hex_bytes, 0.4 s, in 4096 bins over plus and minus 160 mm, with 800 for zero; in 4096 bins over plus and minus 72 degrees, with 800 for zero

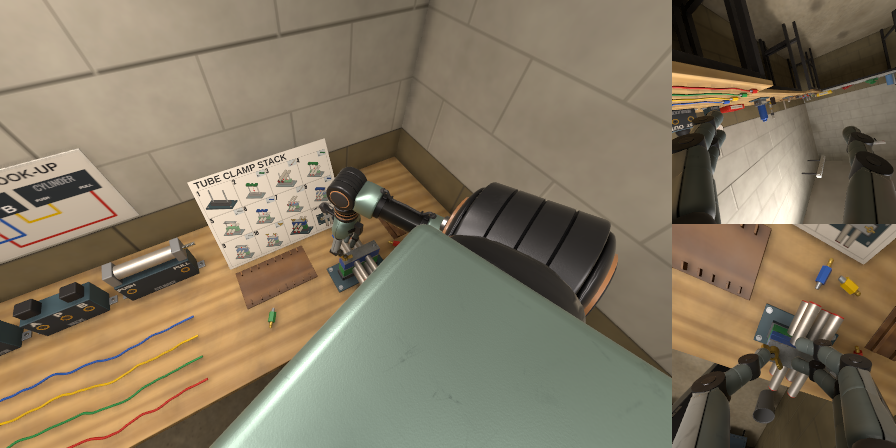R 27 676 415, 1 100 0, 59 -1 81, 24, tips 0 -24 145, 12 20 147, -12 15 145. L -525 691 -270, -95 29 -10, 1 -30 -95, 126, tips 0 75 145, 12 -74 147, -12 -74 147. Base. Head -47 54. Camera 824, 0 81 59, 100 0 0

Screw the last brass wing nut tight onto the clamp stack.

9D0C678B178C7E08AACE68007DD8148008008008008238187F97F17FE800800800000800800800800800800800800800800800800800800
